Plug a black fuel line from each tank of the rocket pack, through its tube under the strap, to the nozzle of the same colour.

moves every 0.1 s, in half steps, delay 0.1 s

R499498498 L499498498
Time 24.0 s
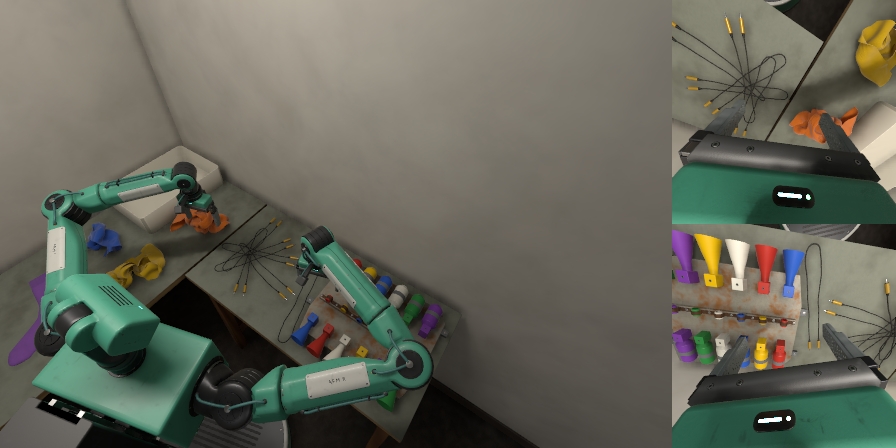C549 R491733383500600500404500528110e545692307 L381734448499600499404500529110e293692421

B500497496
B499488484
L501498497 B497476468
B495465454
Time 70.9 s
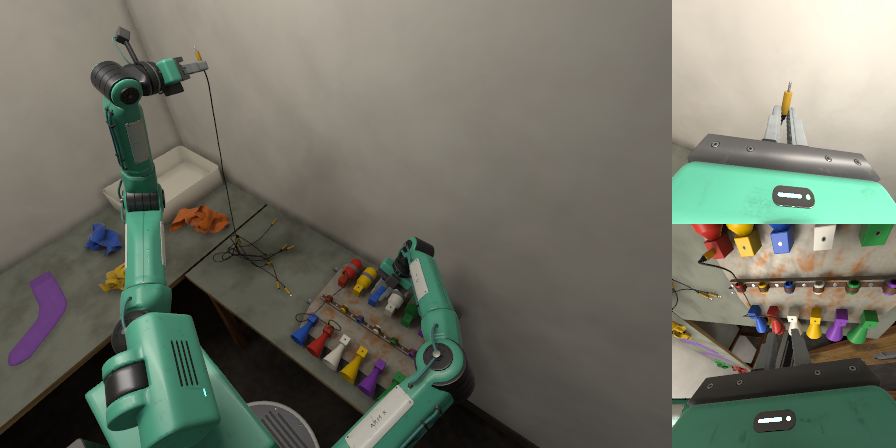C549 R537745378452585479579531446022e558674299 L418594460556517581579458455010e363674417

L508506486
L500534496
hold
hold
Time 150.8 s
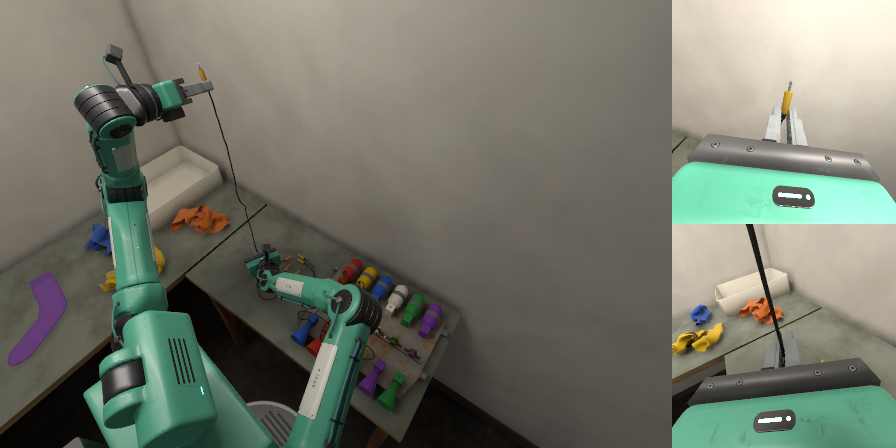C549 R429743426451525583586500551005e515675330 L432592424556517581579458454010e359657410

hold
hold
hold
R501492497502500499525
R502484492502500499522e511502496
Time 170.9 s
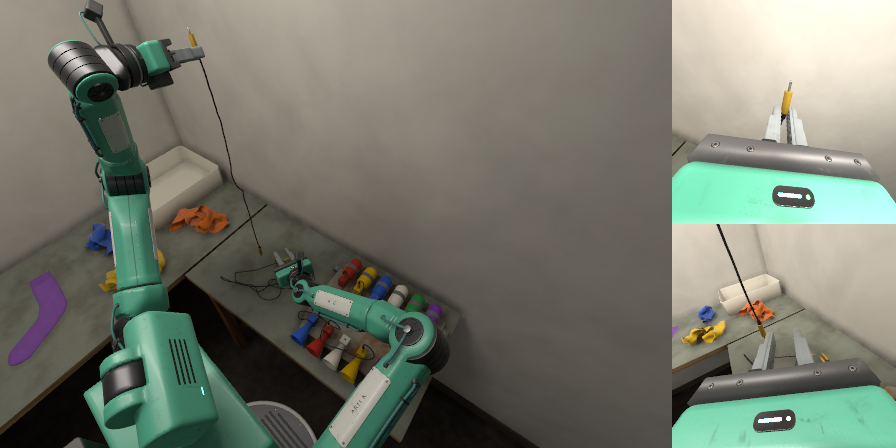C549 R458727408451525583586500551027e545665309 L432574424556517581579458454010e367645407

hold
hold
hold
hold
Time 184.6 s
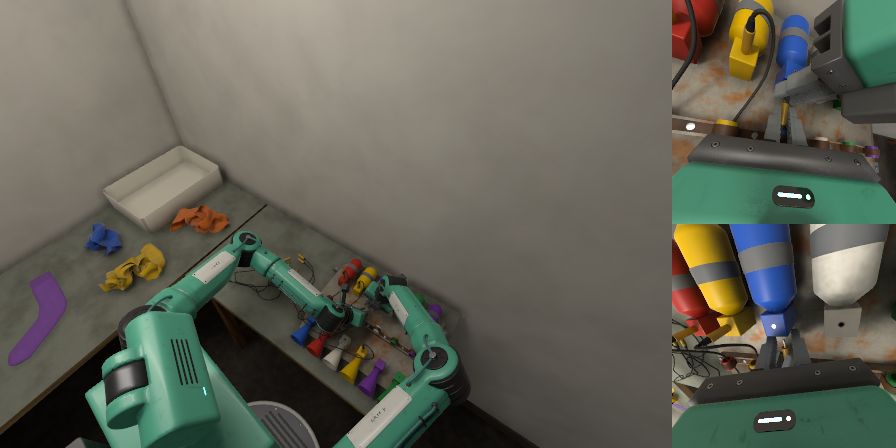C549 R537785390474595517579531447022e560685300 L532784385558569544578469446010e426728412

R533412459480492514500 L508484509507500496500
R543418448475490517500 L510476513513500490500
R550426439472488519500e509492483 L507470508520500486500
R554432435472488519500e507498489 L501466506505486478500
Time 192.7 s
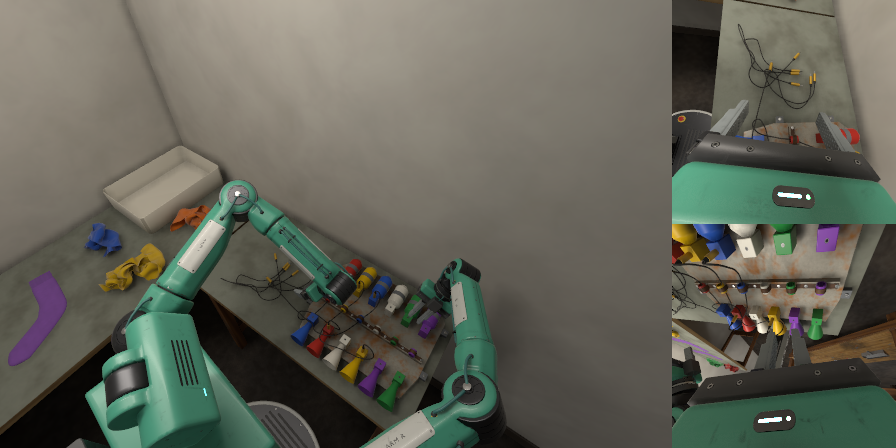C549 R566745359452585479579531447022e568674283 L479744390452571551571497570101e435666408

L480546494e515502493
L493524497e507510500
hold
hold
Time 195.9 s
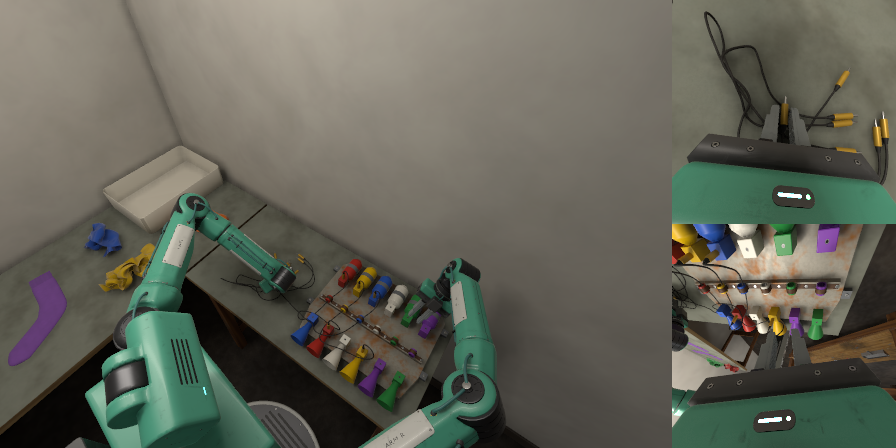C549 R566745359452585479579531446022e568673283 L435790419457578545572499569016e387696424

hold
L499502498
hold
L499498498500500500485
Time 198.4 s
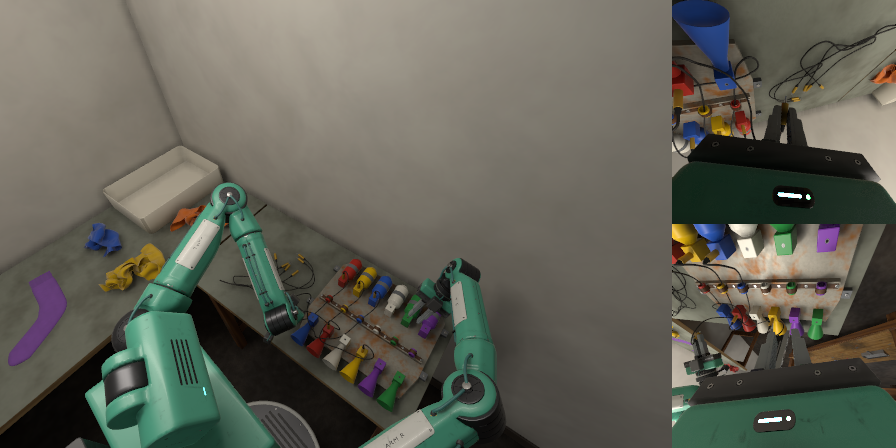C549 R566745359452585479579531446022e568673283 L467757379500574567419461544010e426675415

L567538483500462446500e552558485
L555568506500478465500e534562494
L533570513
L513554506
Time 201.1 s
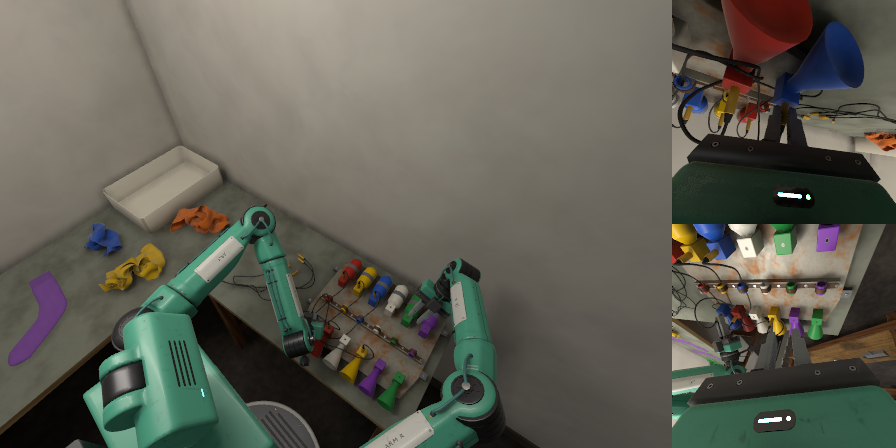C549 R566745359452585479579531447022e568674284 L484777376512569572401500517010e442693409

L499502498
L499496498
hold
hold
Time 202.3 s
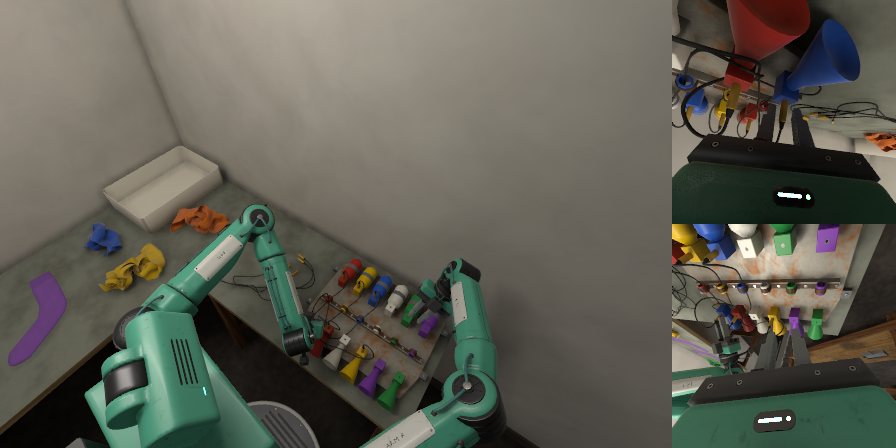C549 R566745359452585479579531446022e568673283 L484774375511571570401499517024e441691410

L471406487487544541500
L465412516480560552500
L466430544478568553500
L472468570479572550500
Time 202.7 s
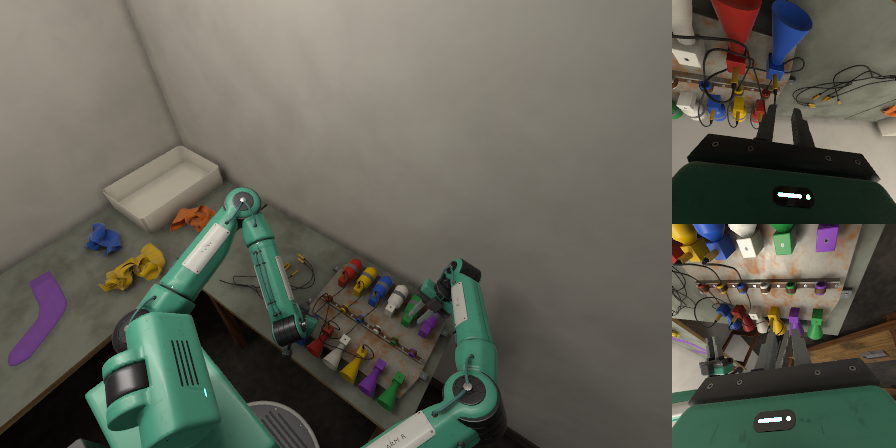C549 R566745359452585479579531447022e568673283 L479756372511579560413479544024e431674412

L478506588479574546500
L482526595478574541500e371510526
L480528591478576537500e388512516
L479526590477578532500e403516510
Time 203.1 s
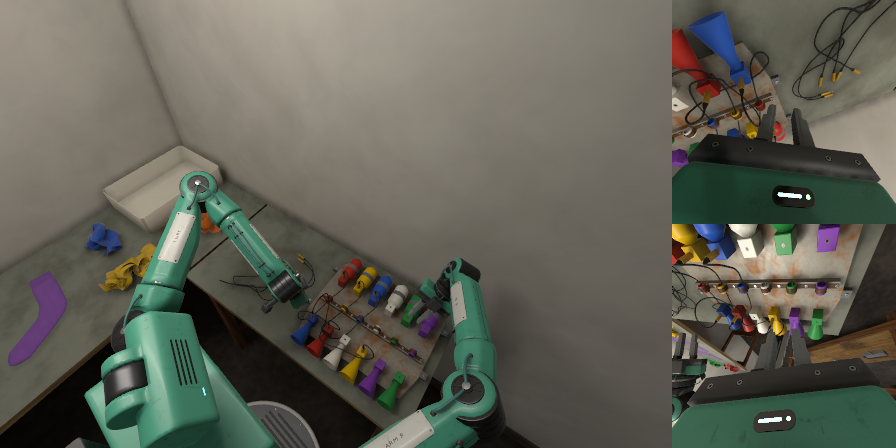C549 R566745359452585479579531446022e568674283 L474755389509592539457468585024e401669419

L478524588479580527500e417522506
L478524588477580521500e432528504
L479524590476582519500e448530503
L478526591476582514500e464532503
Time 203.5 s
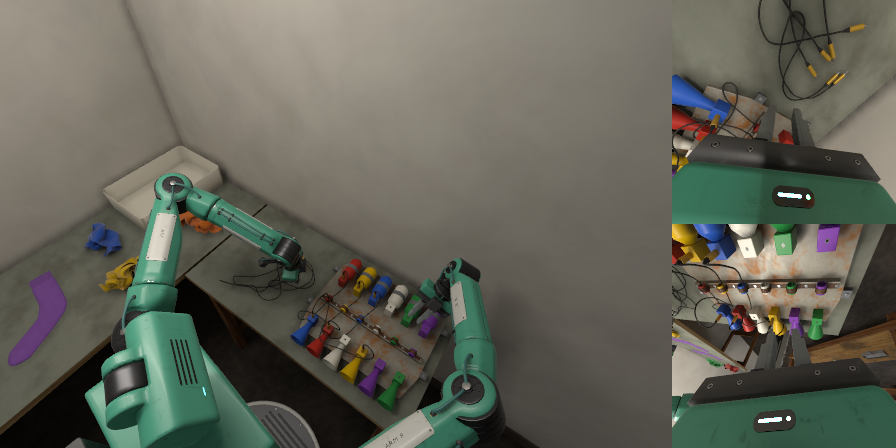C549 R566745359452585479579531446022e568673283 L469761408506598518517481597024e382673421

L480526594477580509500e481534504
L483536599484558505500e497536507
L490552604494526501500e517538509
L503574594500506500500e537544511
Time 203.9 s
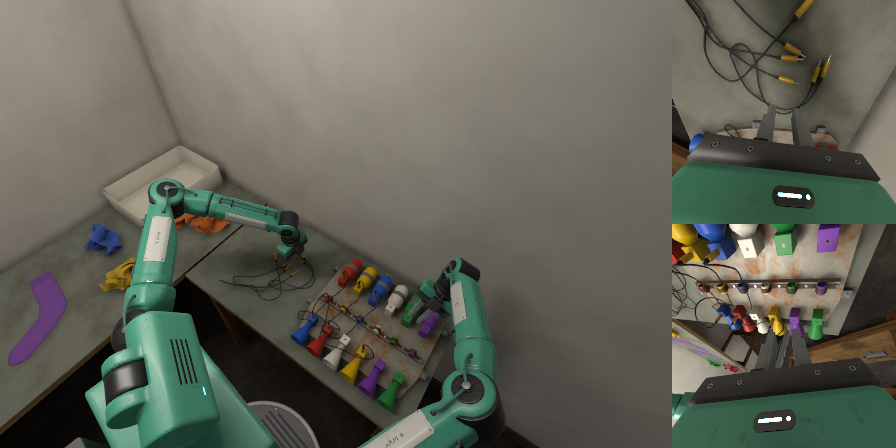C549 R566745359452585479579531446022e568673283 L465767429503600498564499577024e376680421

L517588578e558548511
L523582554e559546509
L522564533e552540506
L515536514e534524503
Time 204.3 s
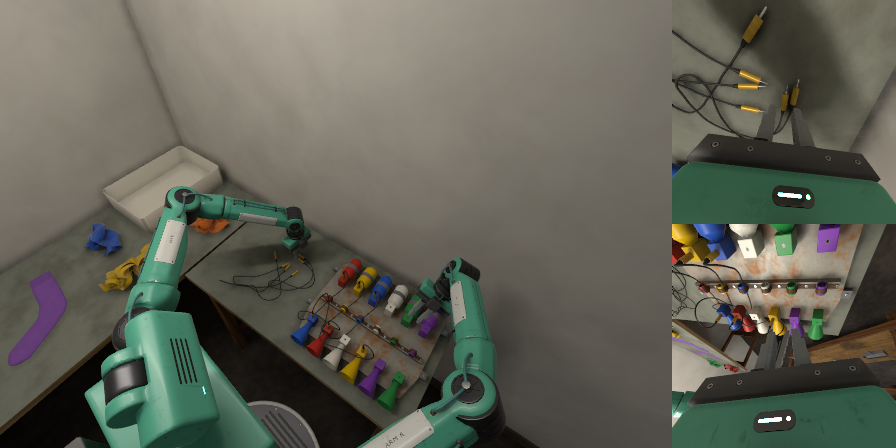C549 R566745360452585479579531446022e568673283 L467785446503600497566500575024e384689423

hold
hold
hold
hold
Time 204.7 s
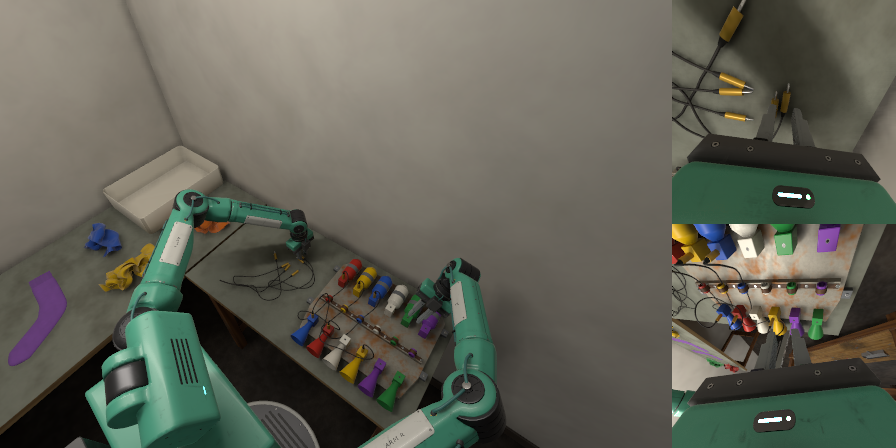C549 R566745359452585479579531447022e568673283 L469789449503600498566499575024e388692424

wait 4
L501498497
hold
hold
L486498511502498503500
L472502526504498507500
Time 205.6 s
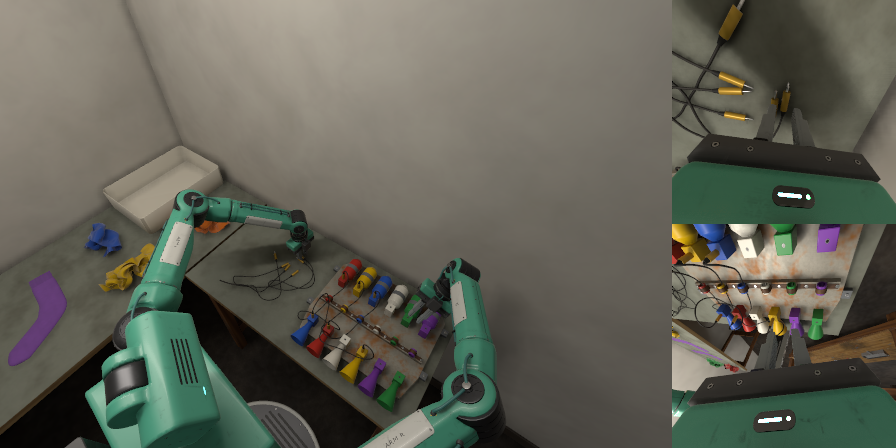C549 R566745359452585479579531446022e568673283 L469789448503600498566499575024e388692424

L465508535503498505500
L468512531
L481516519
L497516502e514508501
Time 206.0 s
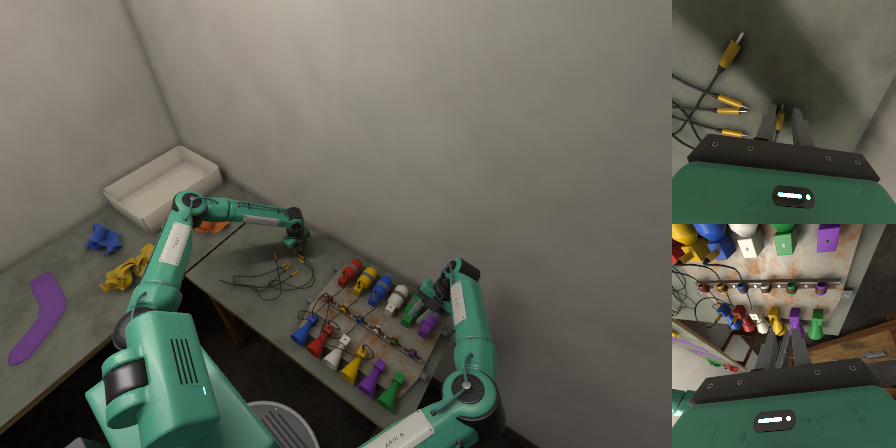C549 R566745359452585479579531446022e568673283 L463791455500600500565500576024e386693424

L516510483e526500501
L528502474
L536498467
L533498466
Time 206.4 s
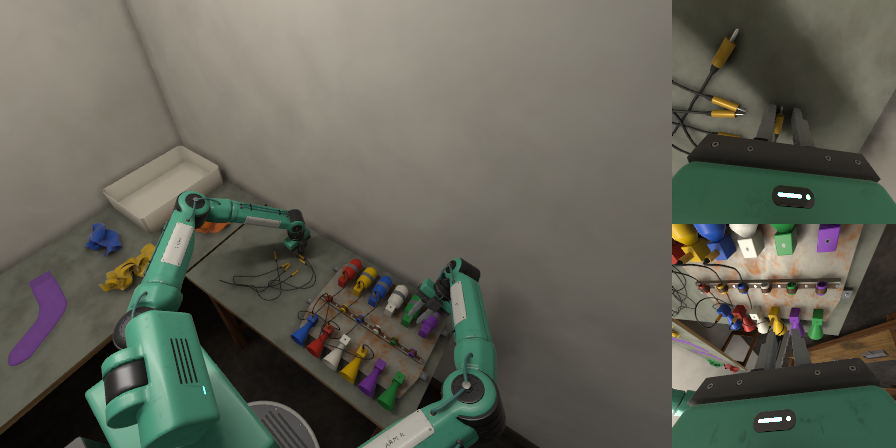C549 R566745359452585479579531446022e568673283 L465794453500600500565500576024e389693424

L526498473
L516500483
L506500491
hold
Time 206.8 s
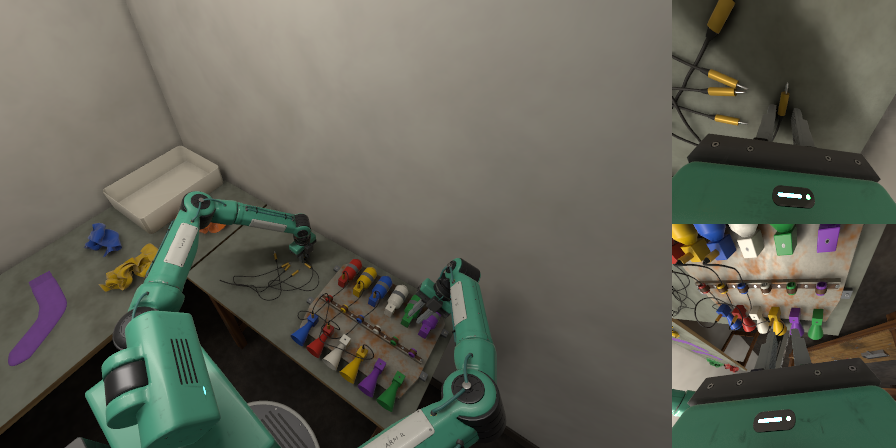C549 R566745359452585479579531446022e568673283 L471794448500600500565500576024e392694424

hold
L501500497500500500476
hold
hold
hold
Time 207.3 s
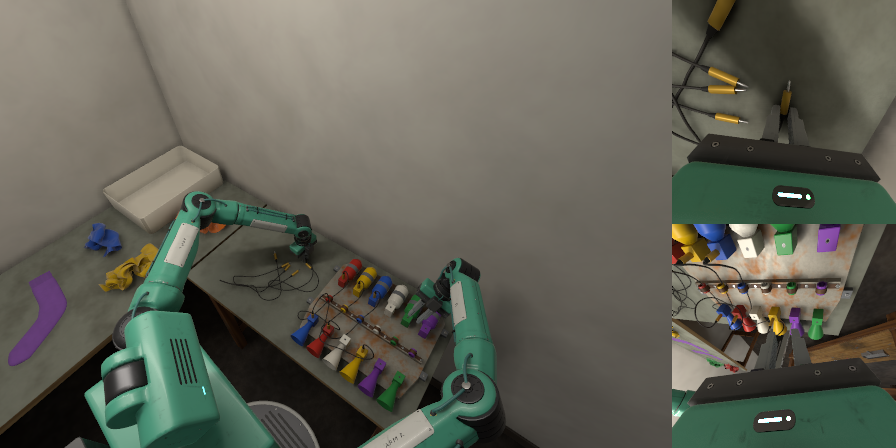C549 R566745359452585479579531446022e568673283 L471794448500600500565500576010e393694424

hold
hold
L495466499
L489430497502502499500e476466498
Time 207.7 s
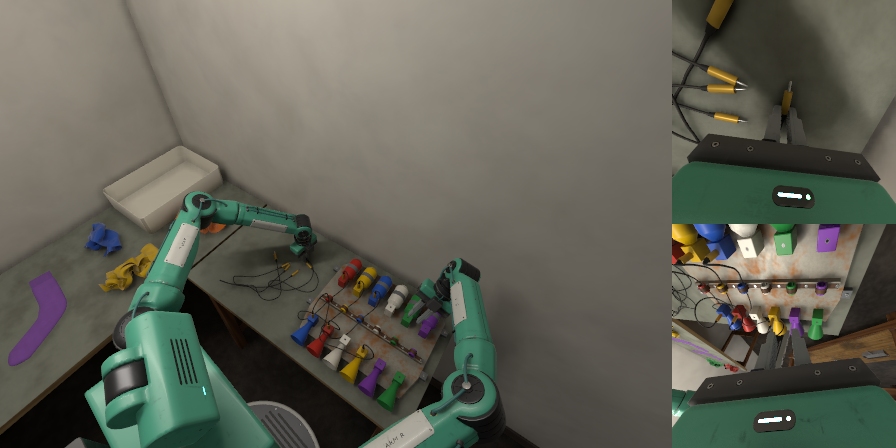C549 R566745359452585479579531446022e568673283 L471794448500600500565500576010e393694424

L478396495510510494500e449448496
L465380488517520490500e422444491
L452372487522526487500e401444483
L442376486525528487500
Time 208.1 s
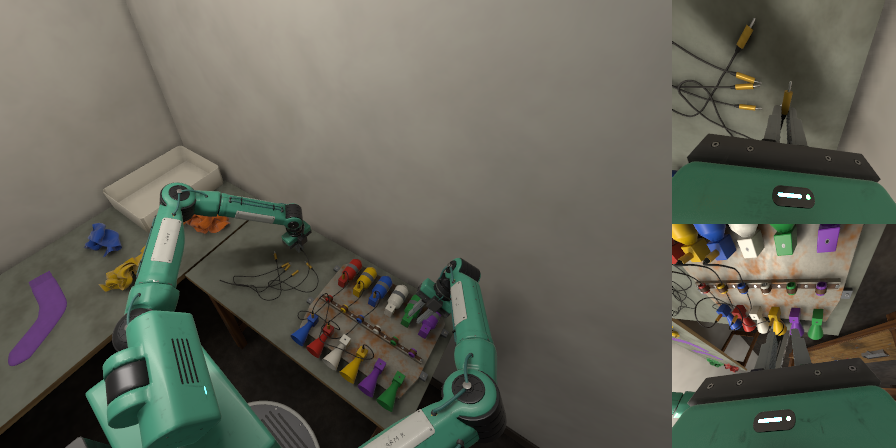C549 R566745359452585479579531446022e568673283 L466772447506599508572490569010e381684423

L437382484526528489500
L431384483527528491500
L430386481528526492500
L428386481530526491500e394512452
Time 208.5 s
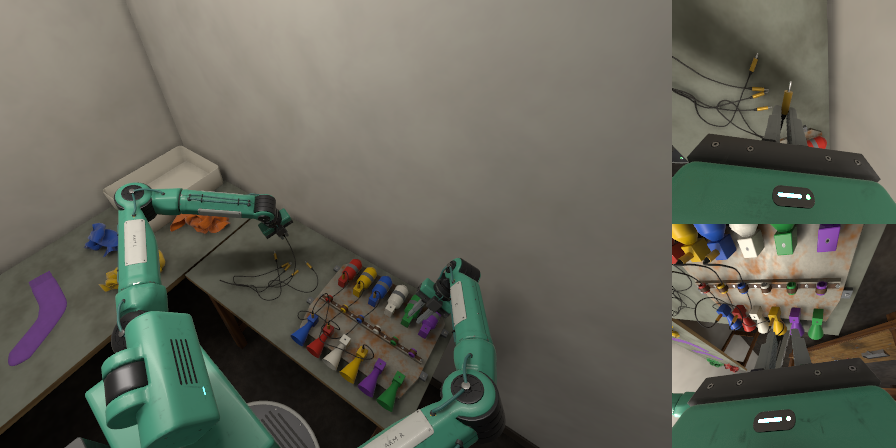C549 R566745359452585479579531446022e568674283 L452747444518595525583472549010e355678416

L430384481531526493500e399518449
L435382481532526495500
L441378484533524496500
L450372486533524496500
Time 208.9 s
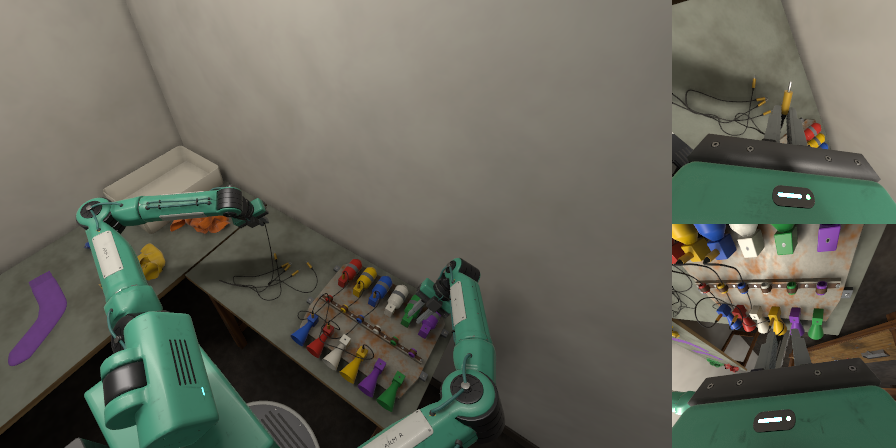C549 R566745359452585479579531446022e568674283 L438723440529586542588459524010e333683404

L459368487534524498500
L468362489535522500500
L479362492535520500500
L489358493535520500500
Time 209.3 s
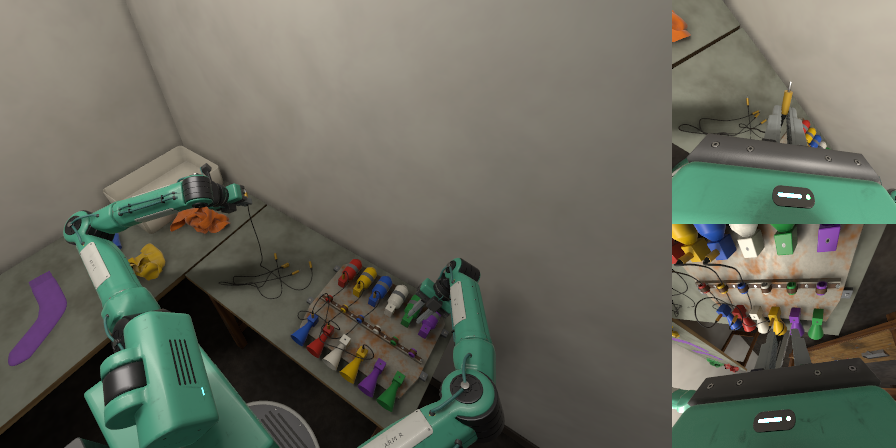C549 R566745359452585479579531446022e568674283 L430695438539573556589455498010e324689398

L496358493538520501500
L500356496539518502500e512458504
L500356496538514501500e514452503
L501356495536512497500
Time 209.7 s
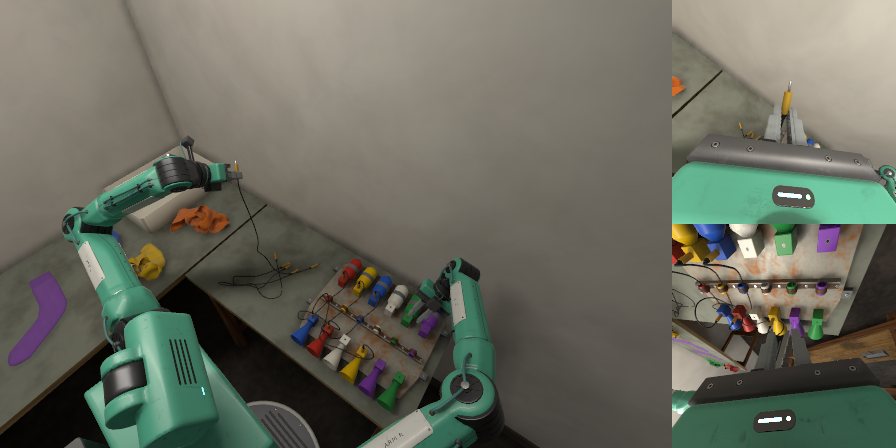C549 R566745359452585479579531446022e568674283 L429665438547557568588460474010e325684398

L501356495533506492500
L500358496528502485500
L499356494526500482500
L499354494526500482500
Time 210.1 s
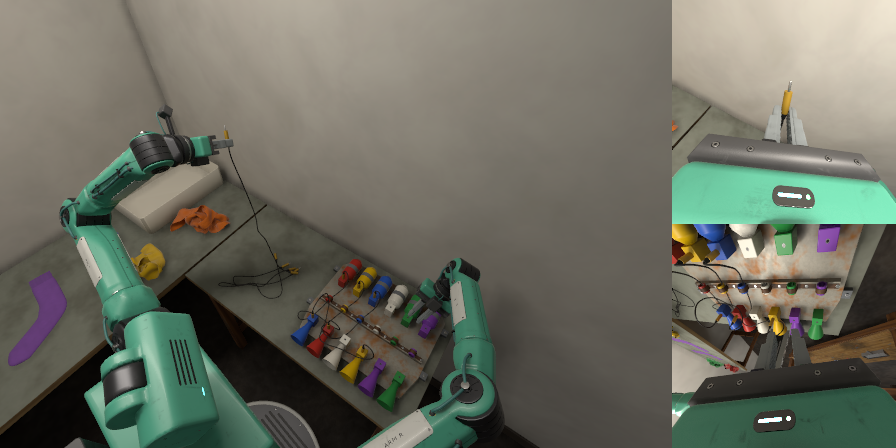C549 R566745359452585479579531446022e568674283 L429635437553538576583461461010e328674399

L499358494525500483500e532458511
L500362496521500485500
L501388495513500490500
L501414495
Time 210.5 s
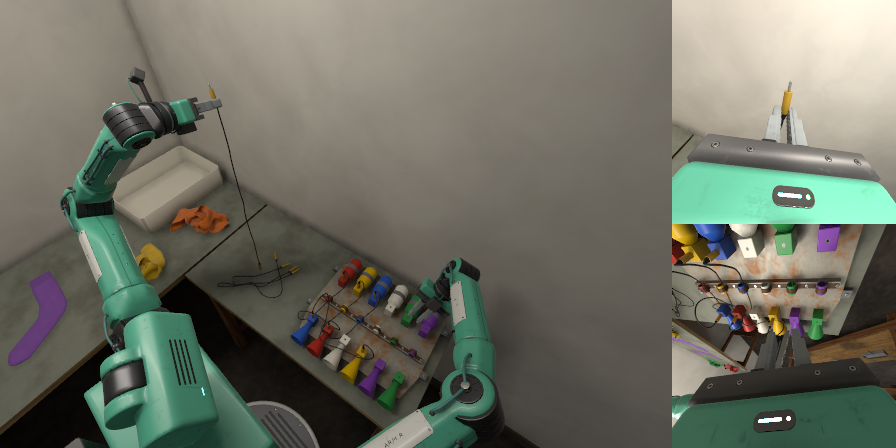C549 R566745359452585479579531446022e568674283 L429606437556519581579458455010e335665401

L500452496
hold
L498496497
hold
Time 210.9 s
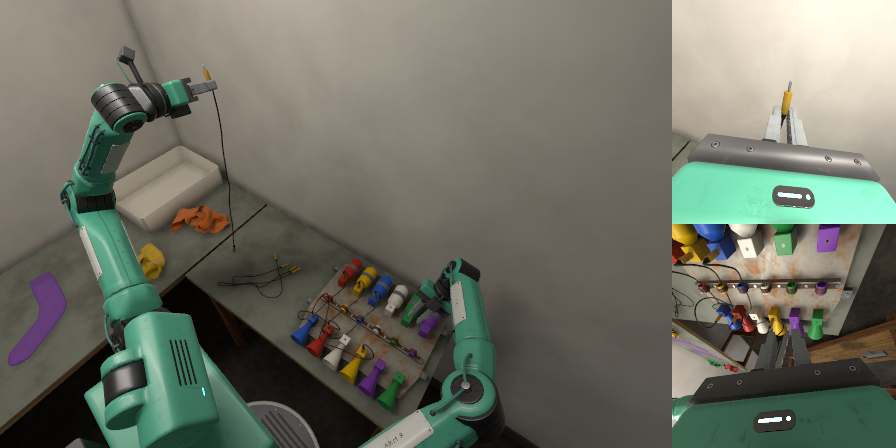C549 R566745359452585479579531446022e568674283 L429598437556518581579458455010e339658401

hold
hold
hold
hold
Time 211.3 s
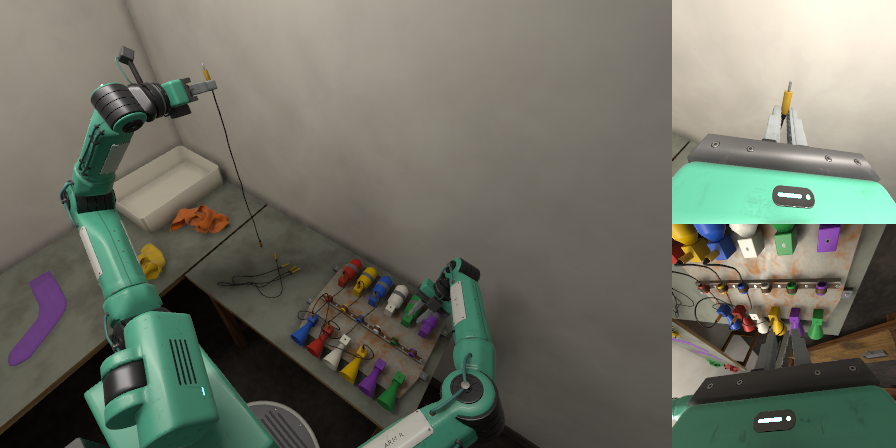C549 R566745359452585479579531446022e568674283 L429598437556518581579458455010e339658401

hold
hold
hold
hold
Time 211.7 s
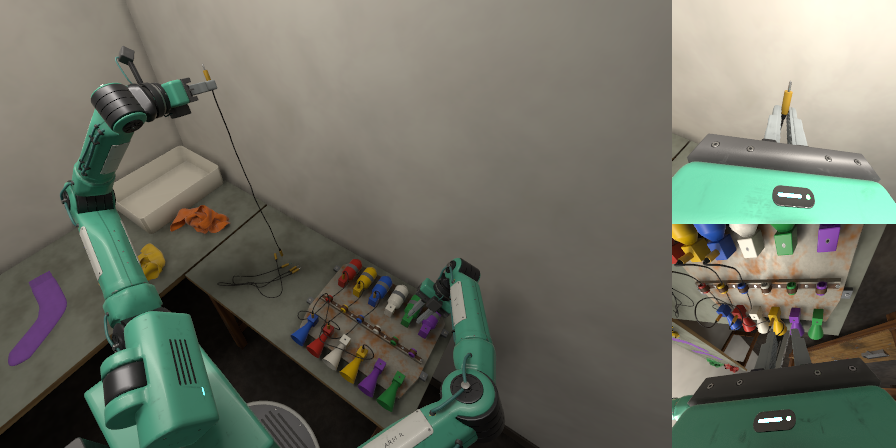C549 R566745359452585479579531446022e568674283 L429598437556518581579458455010e339658401

hold
hold
hold
hold
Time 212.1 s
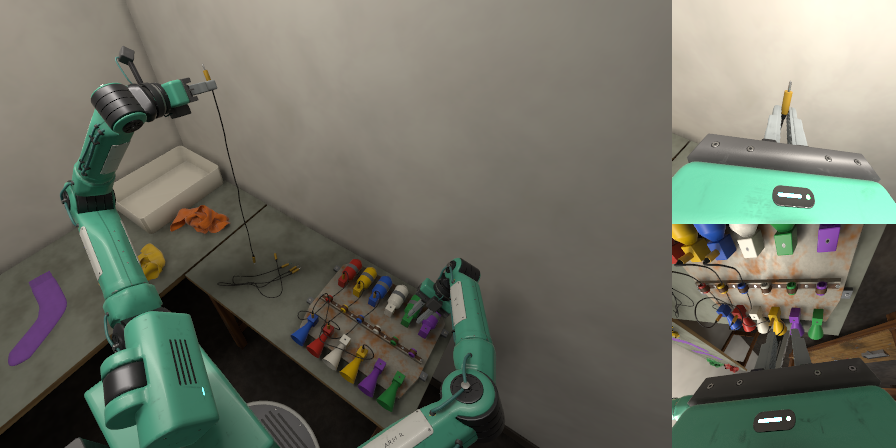C549 R566745359452585479579531446022e568674283 L429598437556518581579458455010e339658401

hold
hold
hold
hold
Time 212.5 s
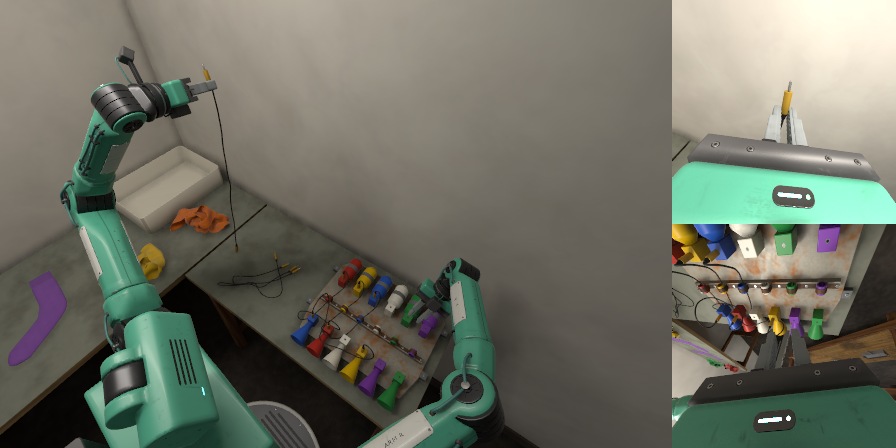C549 R566745359452585479579531446022e568674283 L429598437556518581579458455010e339658401

hold
hold
hold
hold
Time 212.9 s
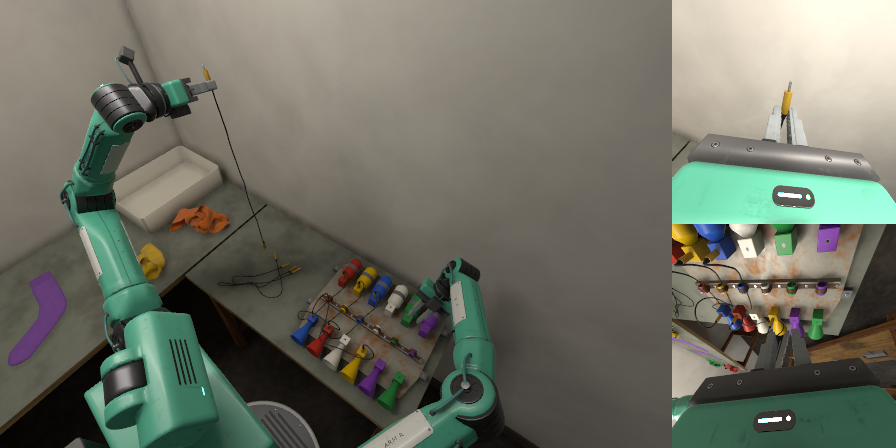C549 R566745359452585479579531446022e568674283 L429598437556518581579458455010e339658401

hold
hold
hold
hold
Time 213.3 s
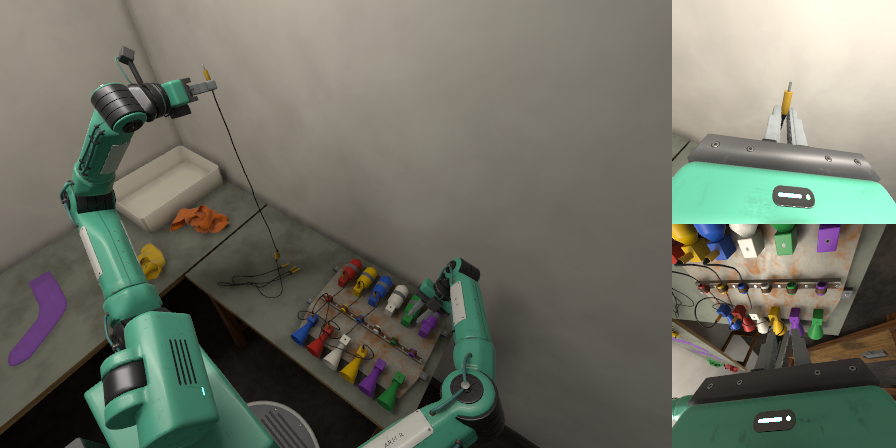C549 R566745359452585479579531446022e568674283 L429598437556518581579458455010e339658401

hold
hold
hold
hold
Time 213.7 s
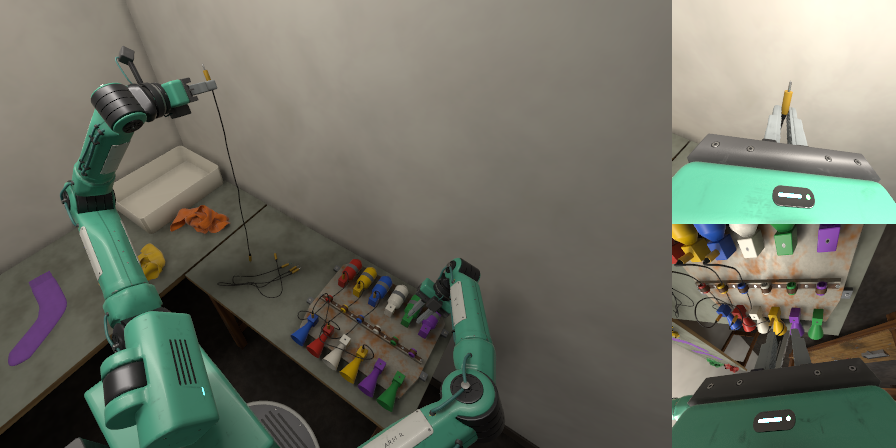C549 R566745359452585479579531446022e568674283 L429598437556518581579458455010e339658401

hold
hold
hold
hold
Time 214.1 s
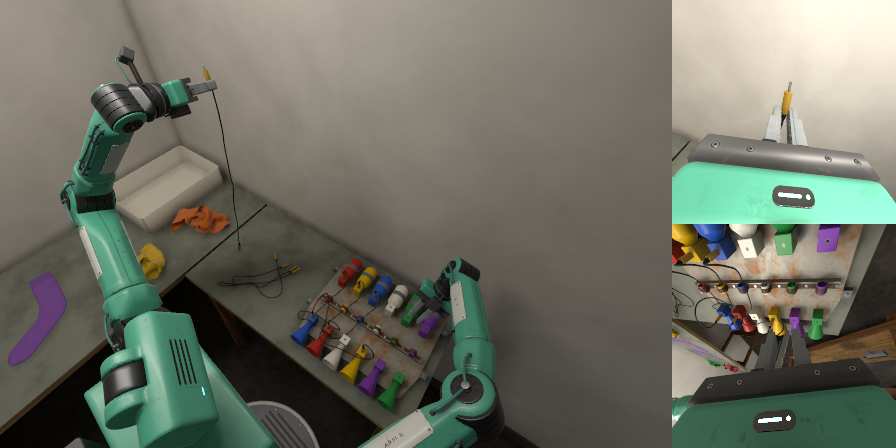C549 R566745359452585479579531446022e568674283 L429598437556518581579458455010e339658401

hold
hold
hold
hold
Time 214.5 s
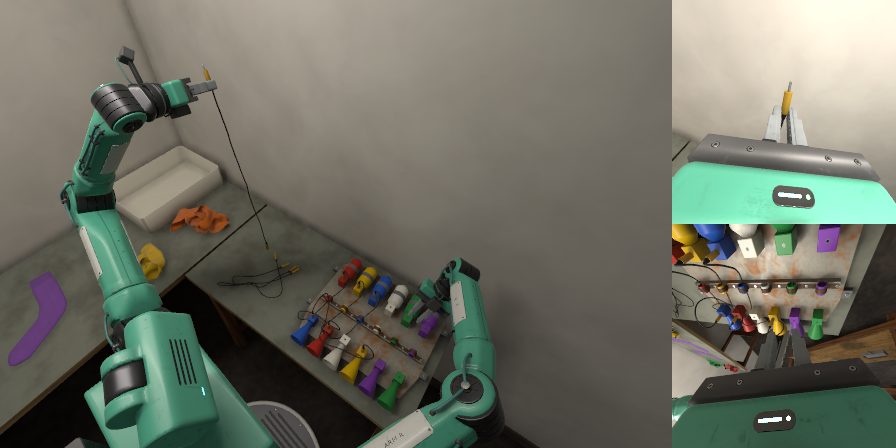C549 R566745359452585479579531446022e568674283 L429598437556518581579458455010e339658401

hold
hold
hold
hold
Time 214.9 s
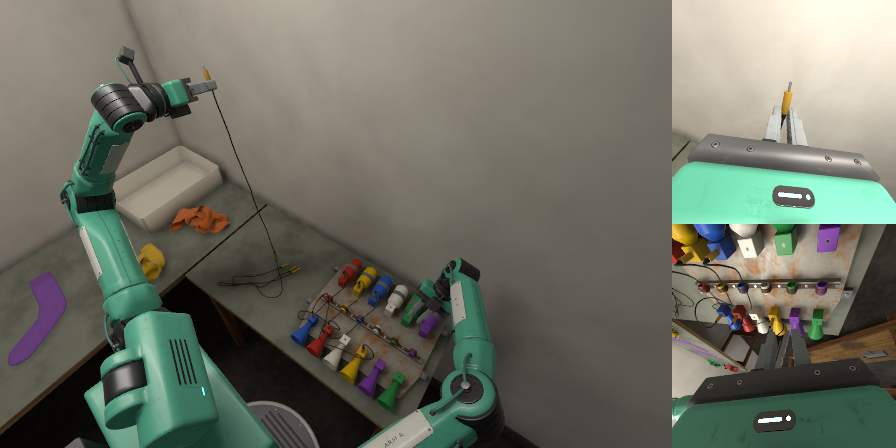C549 R566745359452585479579531446022e568674283 L429598437556518581579458455010e339658401

hold
hold
hold
hold
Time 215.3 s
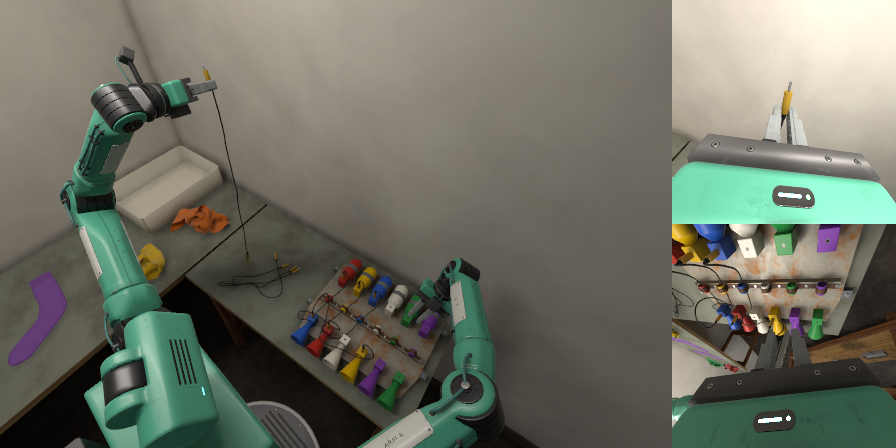C549 R566745359452585479579531446022e568674283 L429598437556518581579458455010e339658401

hold
hold
hold
hold
